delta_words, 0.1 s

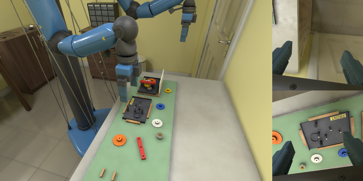R -32 332 441, 0 100 0, 33 0 94, 94. L 269 250 839, 0 100 0, 36 0 93, 94. Base. Camera 1312, -1 60 80, 100 2 0

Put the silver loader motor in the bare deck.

R right 16 down 9 near 19 ccw 6 close 40 L right 2 down 1 tipaway 0 B500500500
